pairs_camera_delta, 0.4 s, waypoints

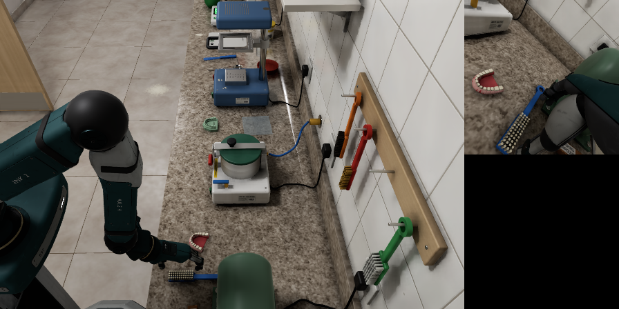R -148 312 1002, 0 65 76, 100 -5 4, 84, tips 15 -3 125, 21 96 125, 4 96 125. Camera 1032, -1 -69 -72

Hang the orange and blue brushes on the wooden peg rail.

position x=-3 y=+42 z=+44 rotation rx=+0.0 ry=-0.1 rz=-0.1 grip=-1 thumb thumb_x=+0 thumb_y=+0 thumb_z=+0 index index_x=+0 index_y=+0 index_z=+0 middle middle_x=+0 middle_y=+0 middle_z=+0
